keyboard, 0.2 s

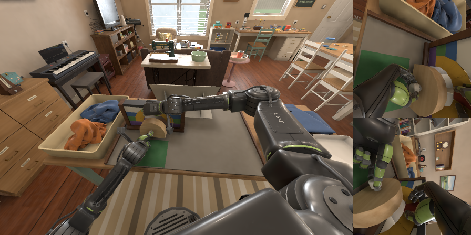R -136 445 476, -15 74 66, -99 -13 -7, 27, tips 15 25 125, 24 68 125, 7 68 125, -10 40 66, -22 39 60. L -147 528 391, 43 31 85, 65 -76 -6, 19, tips 15 -29 124, 24 -63 125, 5 -63 125, -10 -43 56, -22 -42 51. Base. Head -20 45. Camera 1387, 0 71 71, 100 0 0

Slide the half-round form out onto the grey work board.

R> x1 L> a1 r1 s24 q1 x16
